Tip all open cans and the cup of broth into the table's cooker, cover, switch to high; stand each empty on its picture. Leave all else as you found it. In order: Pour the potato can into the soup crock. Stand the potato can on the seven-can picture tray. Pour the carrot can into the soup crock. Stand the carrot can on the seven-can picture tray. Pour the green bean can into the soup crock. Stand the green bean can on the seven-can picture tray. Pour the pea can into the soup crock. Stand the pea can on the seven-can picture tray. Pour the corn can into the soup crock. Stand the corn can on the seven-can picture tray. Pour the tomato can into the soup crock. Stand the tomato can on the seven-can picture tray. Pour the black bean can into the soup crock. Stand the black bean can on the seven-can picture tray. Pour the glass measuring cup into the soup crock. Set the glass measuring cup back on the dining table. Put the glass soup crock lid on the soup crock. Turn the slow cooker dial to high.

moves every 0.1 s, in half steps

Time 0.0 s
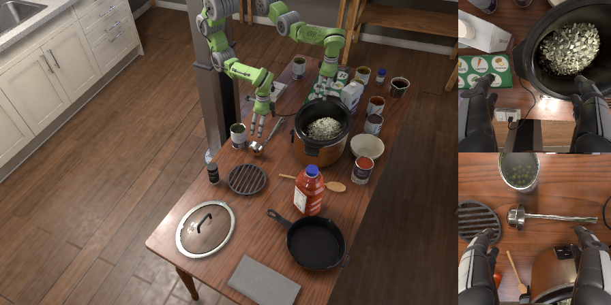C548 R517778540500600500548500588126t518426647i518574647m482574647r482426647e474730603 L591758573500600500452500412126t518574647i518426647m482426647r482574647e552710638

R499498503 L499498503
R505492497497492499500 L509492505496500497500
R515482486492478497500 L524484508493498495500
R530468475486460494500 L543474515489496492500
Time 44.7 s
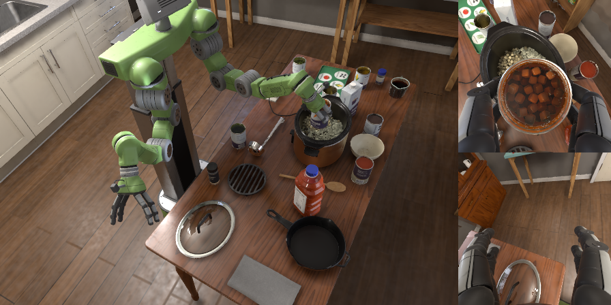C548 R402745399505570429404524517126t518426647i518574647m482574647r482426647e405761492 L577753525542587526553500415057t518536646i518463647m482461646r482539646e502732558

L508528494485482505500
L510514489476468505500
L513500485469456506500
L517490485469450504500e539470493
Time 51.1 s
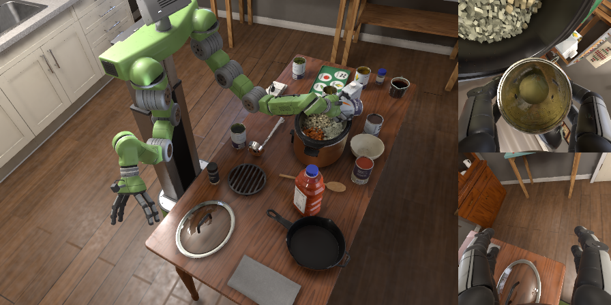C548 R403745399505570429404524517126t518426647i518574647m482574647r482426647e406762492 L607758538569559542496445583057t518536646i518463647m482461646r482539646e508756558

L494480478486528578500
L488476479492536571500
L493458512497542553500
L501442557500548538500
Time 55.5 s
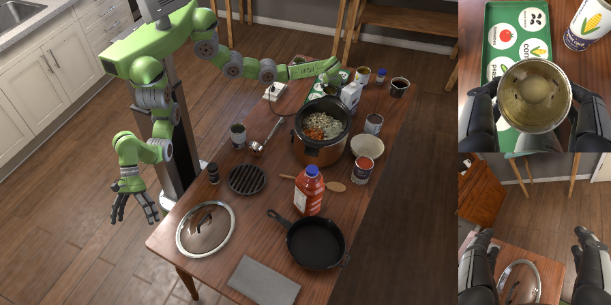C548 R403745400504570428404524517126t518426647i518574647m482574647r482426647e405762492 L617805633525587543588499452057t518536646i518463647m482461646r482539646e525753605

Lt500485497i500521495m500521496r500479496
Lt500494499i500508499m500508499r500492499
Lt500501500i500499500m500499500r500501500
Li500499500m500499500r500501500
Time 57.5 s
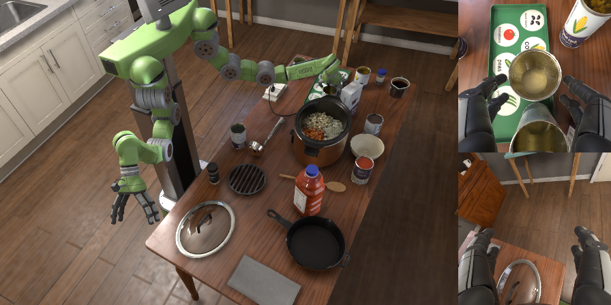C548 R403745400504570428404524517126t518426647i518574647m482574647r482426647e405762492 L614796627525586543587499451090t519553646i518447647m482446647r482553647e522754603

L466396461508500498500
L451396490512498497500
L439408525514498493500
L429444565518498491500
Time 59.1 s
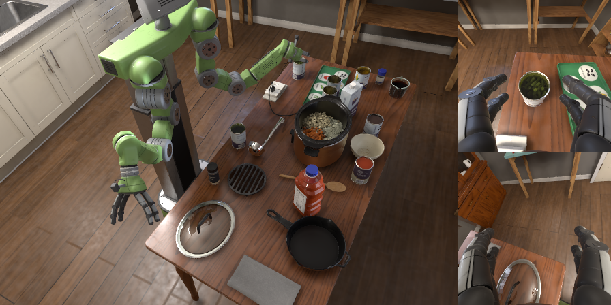C548 R403745400504570428404524517126t518426647i518574647m482574647r482426647e406762492 L573782676537565567588500452090t519553646i518447647m482446646r482553647e484775613

L500498500502500499500
hold
L498500501
L498502501t500502500i500498500m500498500r500502500
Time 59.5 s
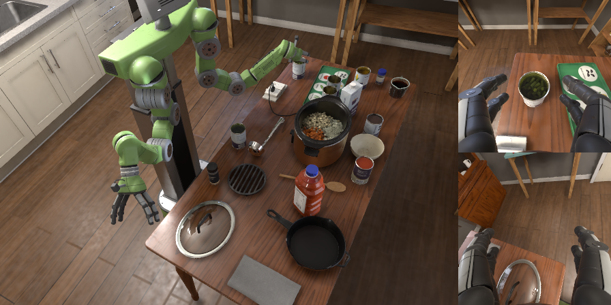C548 R403745399504570428404524517126t518426647i518574647m482574647r482426647e406762492 L573782676537564567588500452090t519553646i518447647m482446646r482553647e484775613

L501520506t500504500i500496500m500496500r500504500
L504542513i500496500
L507566519
L509578522
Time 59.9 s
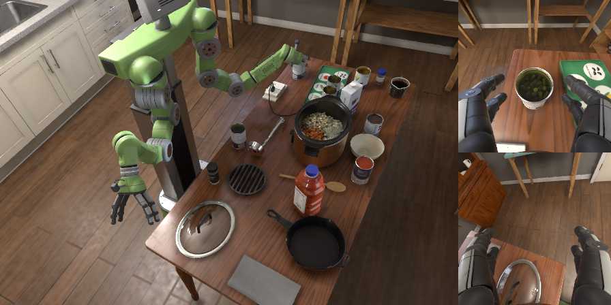C548 R403745399505570429404524517126t518426647i518574647m482574647r482426647e406762492 L574792678537564567588500452098t519557646i518443647m482443647r482557647e483777613

L510576520500500500500
L509566518
L504550513
L503538510
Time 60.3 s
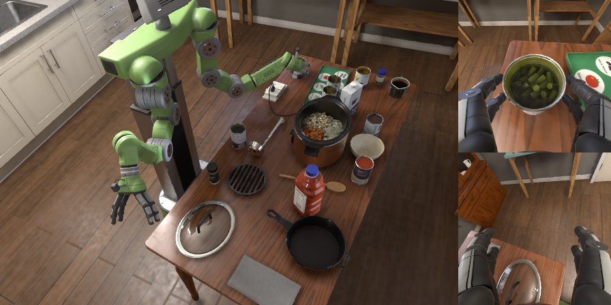C548 R403745400504570429404524517126t518426647i518574647m482574647r482426647e406762492 L576805682536564568588501452098t519557646i518443647m482443647r482557647e483780614

L501526506
L500518504
L500510504
hold
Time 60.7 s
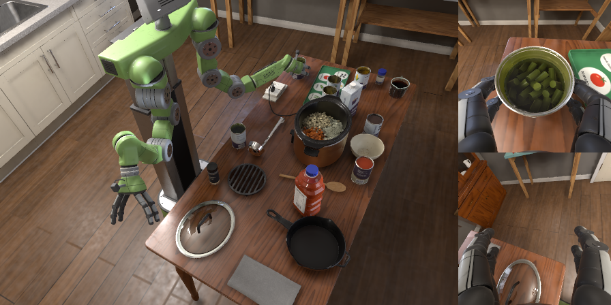C548 R403745400504570428404524517126t518426647i518574647m482574647r482426647e406762492 L577808683536564568588500452098t519557646i518443647m482443647r482557647e483781614

hold
hold
hold
L497498499
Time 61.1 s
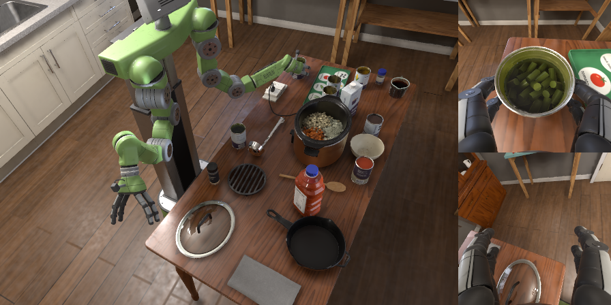C548 R403745400504570428404524517126t518426647i518574647m482574647r482426647e406762492 L577808683537564568588500452098t519557646i518443647m482443647r482557647e483781614

L498498496
hold
hold
hold
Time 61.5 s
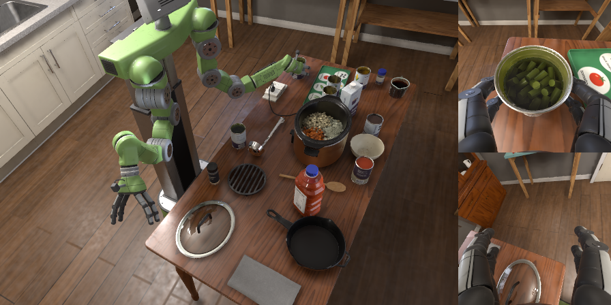C548 R403745400504570428404524517126t518426647i518574647m482574647r482426647e406762492 L577808682537564568588500452098t519557646i518443647m482443647r482557647e482781614

Lt500492500i500504500m500505500r500495500
hold
Li500505500m500505500r500495500
Lt500499500i500505500m500505500r500495500
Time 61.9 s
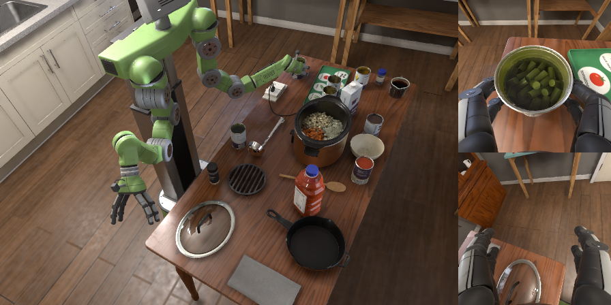C548 R403745400504570428404524517126t518426647i518574647m482574647r482426647e406762492 L577808682537564568588500452086t519550646i518447647m482448646r482552647e482781614

Li500505500m500505500r500495500
Li500505500m500505500r500495500
Lt500498500i500505500m500505500r500495500
Lt500497500i500505500m500505500r500495500
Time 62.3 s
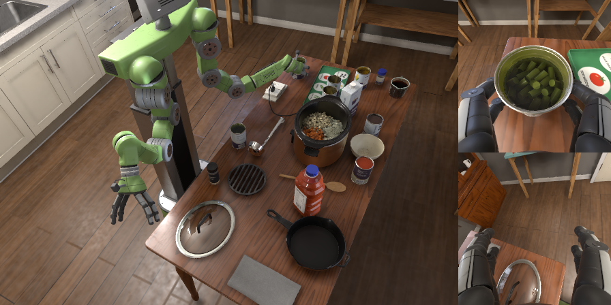C548 R403745400504570428404524517126t518426647i518574647m482574647r482426647e406762492 L577808682537564568588500452080t519549646i518453647m482454646r482546647e482781614

Lt500496500i500505500m500505500r500495500
Lt500496500i500505500m500505500r500495500
Lt500497500i500505500m500505500r500495500
Lt500496500i500505500m500500501r500495500
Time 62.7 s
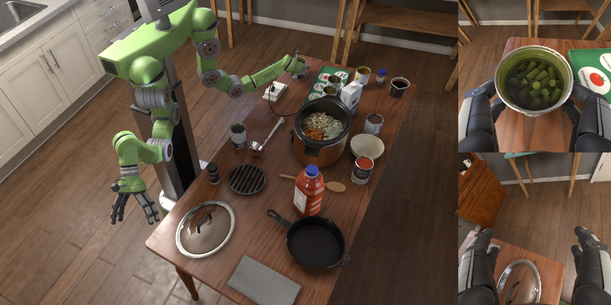C548 R403745400504570428404524517126t518426647i518574647m482574647r482426647e406762492 L577808682537564568588500452070t519545646i518459647m482457647r482542647e482781614

Lt500495500i500505500m500499500r500499500
Lt500495500i500500499r500501500
Lt500495500i500499500r500501500
Lt500495500i500499500
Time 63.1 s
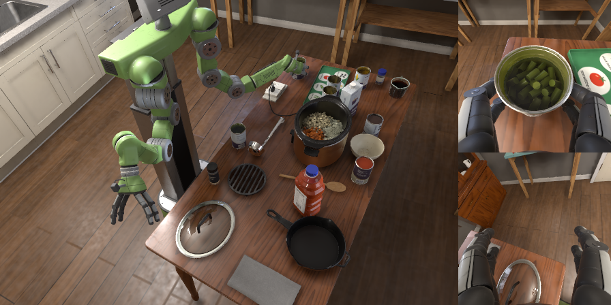C548 R403745400504570428404524517126t518426647i518574647m482574647r482426647e406762492 L577808682537564568588500452064t519539646i518458646m482456647r482542647e482781614

Lt499500500i500501500r500499500
Lt500495499i500510499m500510499r500490499
Lt500488498i500520497m500520498r500481497
Lt500482497i500526495m500526496r500475495
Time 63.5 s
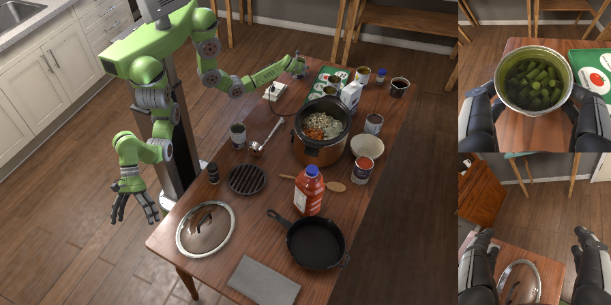C548 R403745400504570428404524517126t518426647i518574647m482574647r482426647e406762492 L577808682537564568588500452060t519537646i518461646m482458646r482540646e483781614

L497492499i500524495
L497482499t500482496i500526494m500526495r500474495
L497464495i500527494m500527495r500474495
L499442485
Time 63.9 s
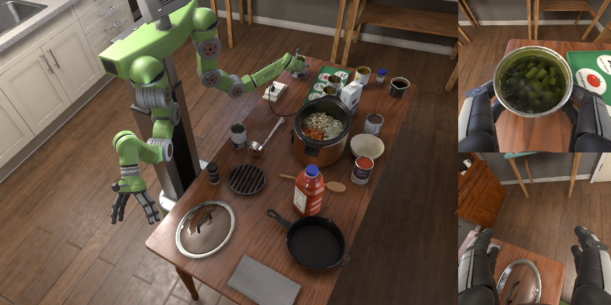C548 R403745400504570428404523517126t518426647i518574647m482574647r482426647e406762492 L577804682537564567588500452059t519536646i518461646m482458646r482539646e483780614

L500430462500502500500
L504426434500504500500
L505432413500508500500
L507438403500508500500
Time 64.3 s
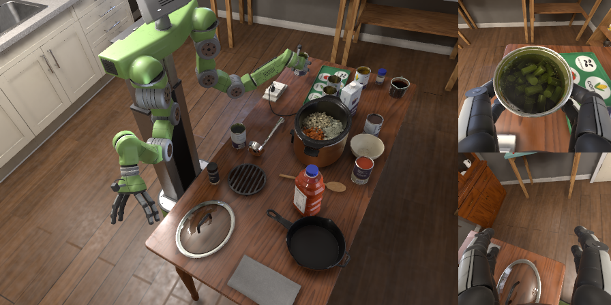C548 R403745400504570428404524517126t518426647i518574647m482574647r482426647e406762492 L577792670539564566586500449059t519536646i518461646m482458646r482539646e483778611

L506442402500508500500
L506444402500510500500
L506448402500510500500
L508448401497512499500
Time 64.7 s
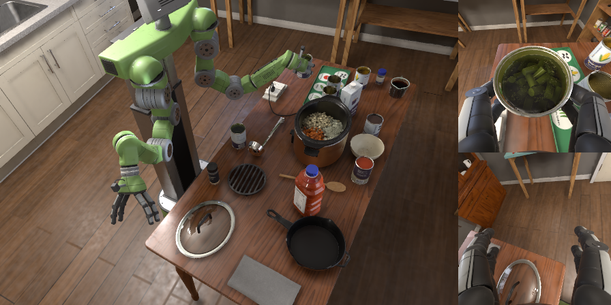C548 R403745400504570428404524517126t518426647i518574647m482574647r482426647e406762492 L579781647544564563582500443059t519536646i518461646m482458646r482539646e483775606

L507448399498512501500
L504450398500512500500
L504452398500512500500
L506454397500512500500
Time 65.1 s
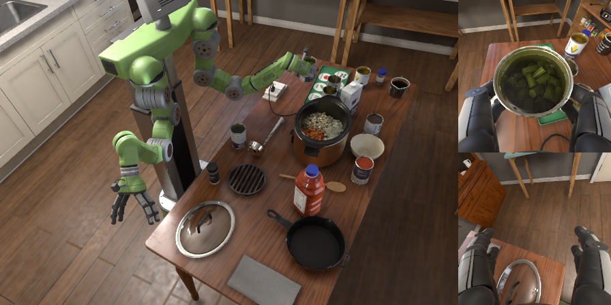C548 R403745399504570428404523517126t518426647i518574647m482574647r482426647e406762492 L580771626549564559577500436059t519536646i518461646m482458646r482539646e484772600

L506454397500514500500
L506456397498514501500
L506456397497514499500
L506458397500514500500
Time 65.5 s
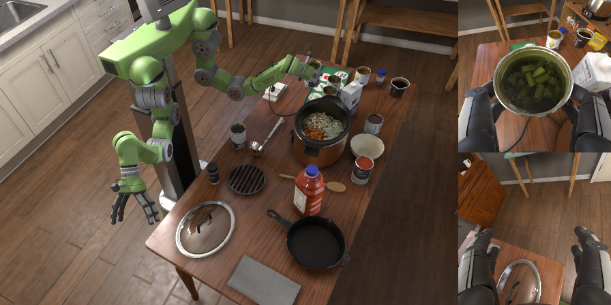C548 R403745399504570428404524517126t518426647i518574647m482574647r482426647e406762492 L582764608554564555571500430059t519536646i518461646m482458646r482539646e488767594

L505460395500514500500
L505462395500512500500
L506464397497512499500
L506466397497512499500
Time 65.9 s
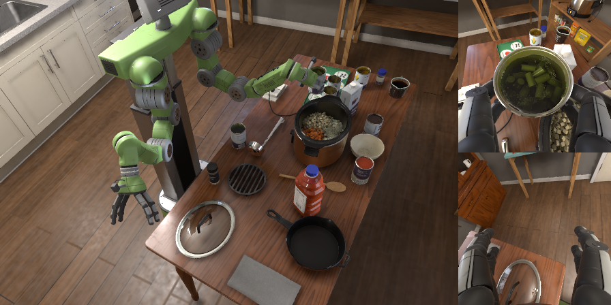C548 R403745399504570429404524517126t518426647i518574647m482574647r482426647e406762492 L583756583559565549564500423059t519536646i518461646m482458646r482539646e491761585

L507468395500512500500
L507472395500512500500
L506476393498512501500
L504482394497512499500
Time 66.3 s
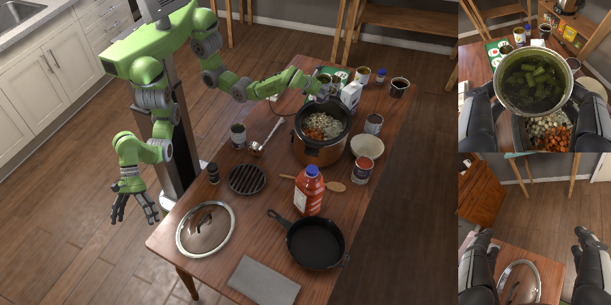C548 R403745399504570429404524517126t518426647i518574647m482574647r482426647e406762492 L585752564561565545559501419059t519536646i518461646m482458646r482539646e495754574

L505492395499510498500
L506508402499508498500
L504524420498508501500
L502538448
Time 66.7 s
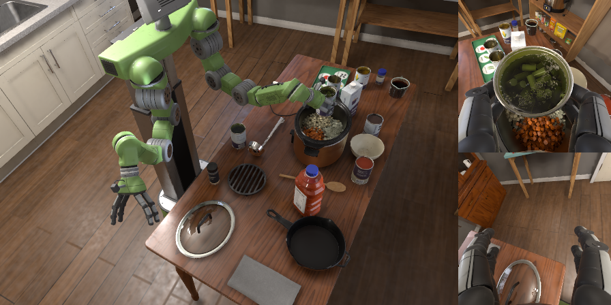C548 R403745399504570429404524517126t518426647i518574647m482574647r482426647e405762492 L586753543564565542554501416059t519536646i518461646m482458646r482539646e497750564

L500536478499504498500
L498520496
hold
L497496504
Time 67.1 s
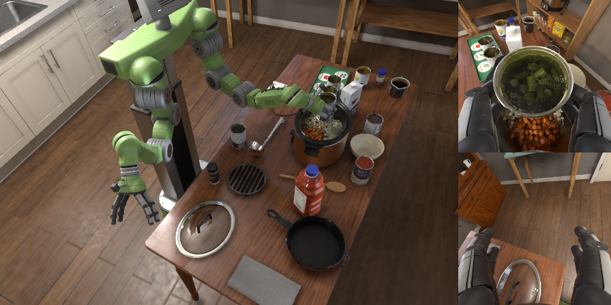C548 R403745399504570429404524517126t518426647i518574647m482574647r482426647e405762492 L586758540565564540553500415059t519536646i518461646m482458646r482539646e496752564

hold
hold
hold
hold
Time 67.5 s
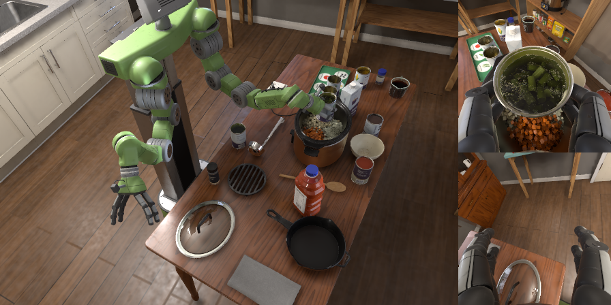C548 R403745399504570429404524517126t518426647i518574647m482574647r482426647e405762492 L586758540565564540553500415059t519536646i518461646m482458646r482539646e496752564

L498494496487496504500
L499492489472492507500
L502488481461484506500
L504490476452480506500
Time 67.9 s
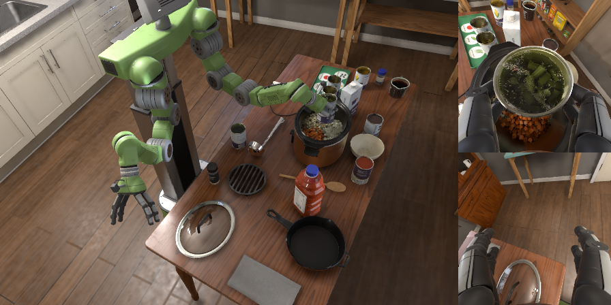C548 R403745399504570429404524517126t518426647i518574647m482574647r482426647e405762492 L586758536560574531560485421059t519536646i518461646m482458646r482539646e499750563

L509490473449474505500
L514492473450472502500
L516494477453472500500
L517494481454472498500
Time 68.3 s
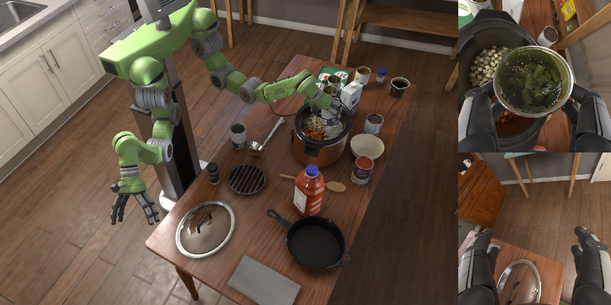C548 R403745399504570429404524517126t518426647i518574647m482574647r482426647e405762492 L589757530554583515574463443059t519536646i518461646m482458646r482539646e505746563

L518494482458472496500
L520496486462472494500
L522496490465474492500
L522498491464474491500
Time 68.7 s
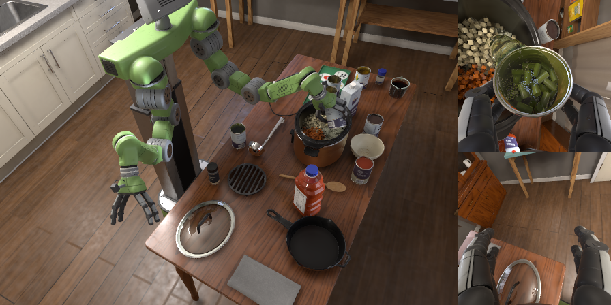C548 R403745399505570429404524517126t518426647i518574647m482574647r482426647e405762492 L594757526555583503580448471059t519536646i518461646m482458646r482539646e508748563

L524500495463474489500
L522502496464476486500
L521502499464478484500
L518504500464480484500
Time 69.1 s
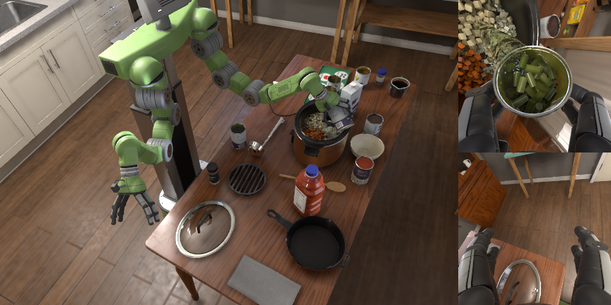C548 R403745399504570429404524517126t518426647i518574647m482574647r482426647e405762492 L599758524563578492578437500059t519536646i518461646m482458646r482539646e509753566

L517506503465482482500
L513506505464484480500
L511508508463484478500
L509504509465486477500
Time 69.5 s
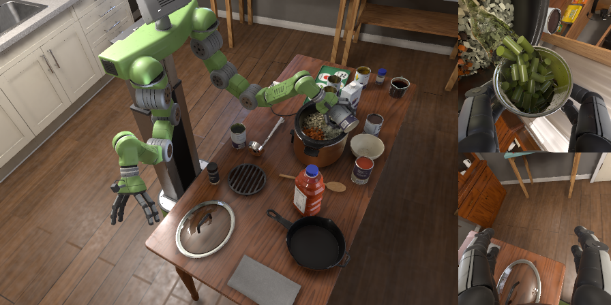C548 R403745399504570429404524517126t518426647i518574647m482574647r482426647e405762492 L603760525574565482567431526059t519536646i518461646m482458646r482539646e505762571

L506504513464488475500
L502500514464490475500
L497496517464492475500
L495490518465494473500
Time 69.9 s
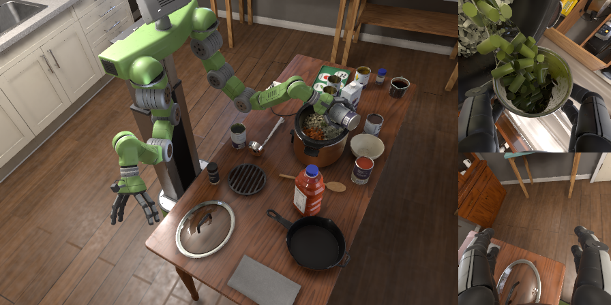C548 R403745399504570429404524517126t518426647i518574647m482574647r482426647e405762492 L604759527585546473553430548059t519536646i518461646m482458646r482539646e498773577

L493486521464494471500
L489482523461496470500
L486480522461496470500
L484484523464496471500
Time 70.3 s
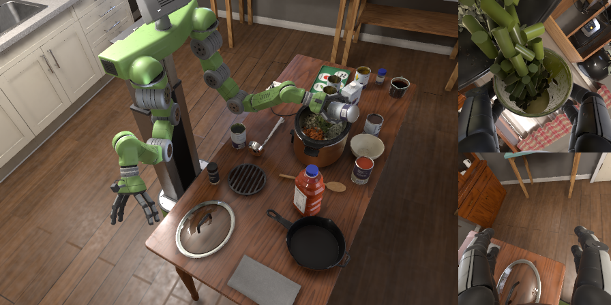C548 R403745399504570429404524517126t518426647i518574647m482574647r482426647e405762492 L602755531593520468537437568059t519536646i518461646m482458646r482539646e488781585

L486488522467498474500
L488492517474500477500
L494496510485500487500
hold
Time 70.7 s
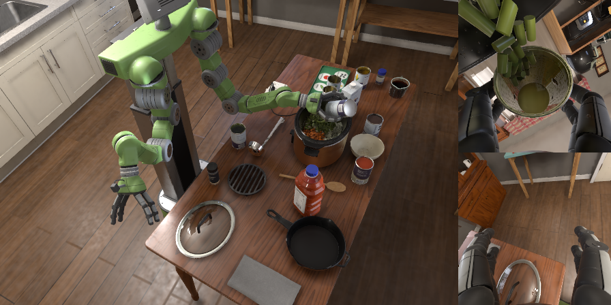C548 R403745399504570429404524517126t518426647i518574647m482574647r482426647e406762492 L600754533594503466530444578059t519536646i518461646m482458646r482539646e482786589

L499498503499500498500
hold
hold
hold
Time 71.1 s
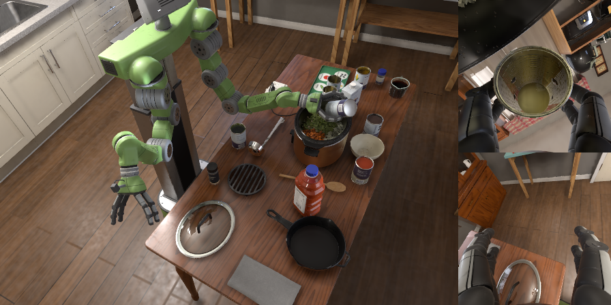C548 R403745399504570429404524517126t518426647i518574647m482574647r482426647e406762492 L600754533594503466529444578059t519536646i518461646m482458646r482539646e481786589

hold
hold
hold
L500500504
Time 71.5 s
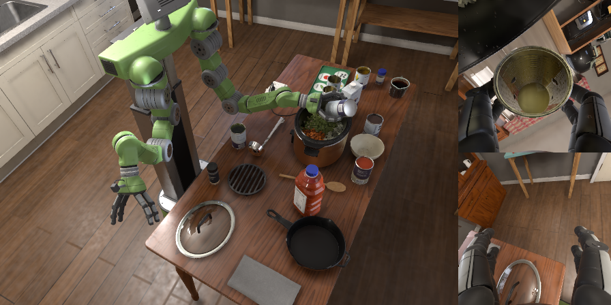C548 R403745399504570429404524517126t518426647i518574647m482574647r482426647e406762492 L600754533594503466529444578059t519536646i518461646m482458646r482539646e481786589

hold
hold
L498498501
L498498501503500501500e506506495
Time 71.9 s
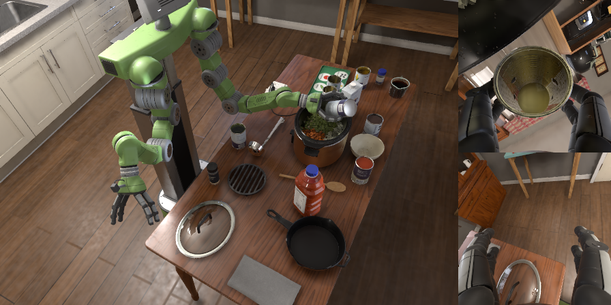C548 R403745399504570429404524517126t518426647i518574647m482574647r482426647e406762492 L600754533594503466529444577059t519536646i518461646m482458646r482539646e481786589

L504500494513500509500
L509504487526500521500
L516510477541502534500
L516520473554504543500
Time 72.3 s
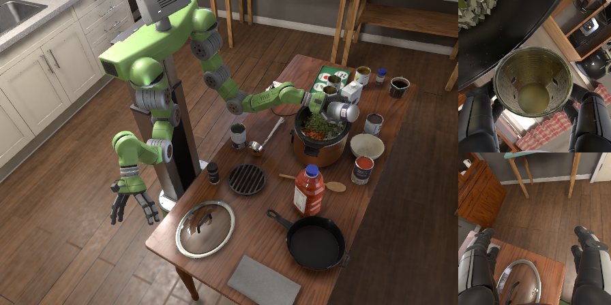C548 R403745399504570429404524517126t518426647i518574647m482574647r482426647e405762491 L603757530592525469540434564059t519536646i518461646m482458646r482539646e488783585

L513518472562508546500
L505512473565512547500
L494500478565516547500
L482488486566522544500
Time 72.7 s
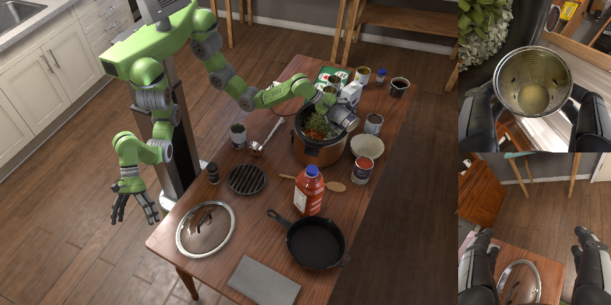C548 R403745399504570429404524517126t518426647i518574647m482574647r482426647e405762491 L603760525575563482566429526059t519536646i518461646m482458646r482539646e502768573

L471482494566528539500
L464482499566534535500
L463484489559540525500
L466488476549546519500
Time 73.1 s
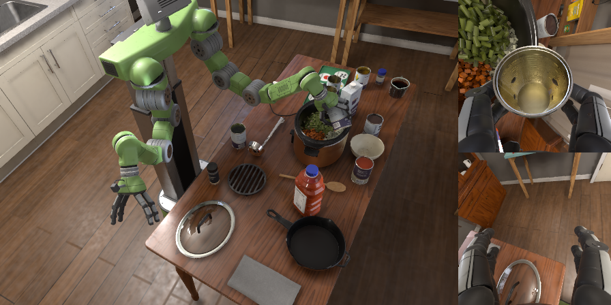C548 R403745399504570429404524517126t518426647i518574647m482574647r482426647e405762491 L596757523558581497579443479059t519536646i518461646m482458646r482539646e509751564

L472492469541550511500
L476492469538552506500
L479492470538554501500
L480494472538554500500
